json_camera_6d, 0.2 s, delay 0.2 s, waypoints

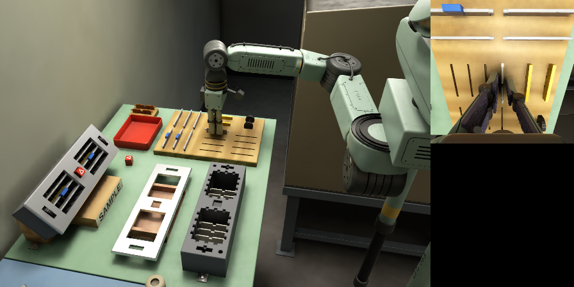R 4 -54 1196, 1 80 60, 21 -59 78, 14. Base. Camera 706, -2 -80 -61
{"arm": {"position": [0.004, -0.054, 1.196], "rotation": [-0.978, -0.115, 0.173, 0.208, -0.593, 0.778], "gripper": 0.014}, "base": [0.000, 0.000, 0.000]}

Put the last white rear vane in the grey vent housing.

{"arm": {"position": [0.004, -0.054, 1.195], "rotation": [-0.978, -0.114, 0.175, 0.208, -0.592, 0.779], "gripper": 0.000}, "base": [0.000, 0.000, 0.000]}
